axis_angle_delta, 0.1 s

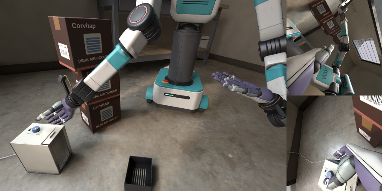R 584 -521 201, 71 -60 -38, -67 -38 -64, 75, tips 15 2 122, 21 92 122, 4 93 123, -13 93 120, -28 93 103. L 420 187 456, 4 -35 93, 33 89 32, 27, tips 56 -104 74, 27 -141 92, 5 -150 97, -17 -142 92, -40 -121 80. Camera 919 -44 575, -85 -19 -49, -24 97 5

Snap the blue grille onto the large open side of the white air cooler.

right position: 0.7 0.7 2.2; rotation: -0.01 0.97 0.23 5.4; gripper: 7.9; thumb: 0.0 -0.3 0.0; index: 0.0 0.3 -0.1; middle: 0.0 0.3 0.0; ring: 0.0 0.2 0.0; little: 0.0 0.2 0.0
left gripper: 2.7; thumb: 0.0 0.0 0.0; index: 0.0 0.0 0.0; middle: 0.0 0.1 0.1; ring: 0.0 0.0 0.0; little: 0.0 0.1 0.0
